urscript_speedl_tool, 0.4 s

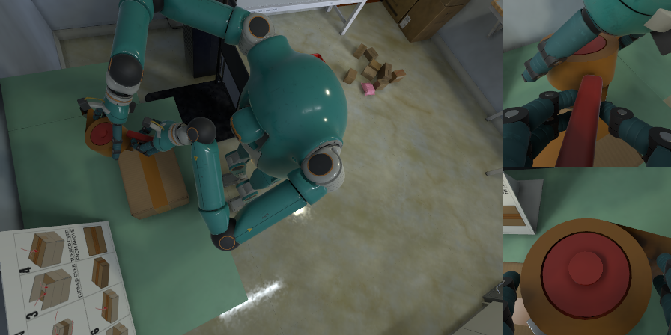R -287 698 325, -39 87 -32, -48 10 87, 126, tips 0 -75 146, 12 74 147, -12 74 147. L -193 683 315, -76 63 15, 19 -1 98, 16, tips 0 18 145, 12 -15 146, -12 -15 146. Base. Camera 931, 19 92 33, 98 -21 0

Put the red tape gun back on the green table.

speedl(in_tool([0.000, -0.001, 0.004, 0.00, 0.00, 0.00]), a=5) # right
rq_move(0) # right
set_thumb([0.000, 0.000, 0.000]) # right
set_index([0.000, 0.000, 0.000]) # right
set_middle([0.000, 0.000, 0.000]) # right
speedl(in_tool([0.000, 0.000, 0.000, 0.00, 0.00, 0.00]), a=5) # left
rq_move(254) # left
set_thumb([0.000, 0.000, 0.000]) # left
set_index([0.000, 0.000, 0.000]) # left
set_middle([0.000, 0.000, 0.000]) # left
set_base([0.000, 0.000, 0.000])
